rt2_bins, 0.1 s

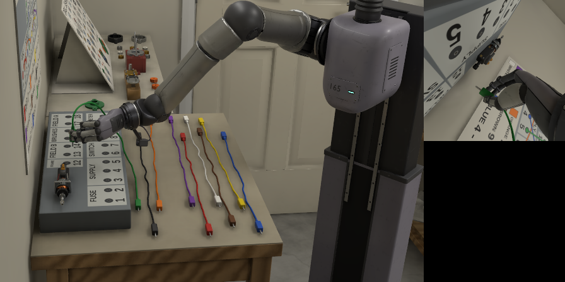R 623 -409 1008, 50 -84 -21, 86 50 7, 8, tips 13 28 105, 21 48 106, 5 49 105, -9 36 47. Base. Camera 1588 753 1700, -71 -56 -42, -64 77 5

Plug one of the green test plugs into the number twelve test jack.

0 129 127 127 128 128 128 255 128 128 128 128 128 128 128 128 128 128 128 128 128 128 128
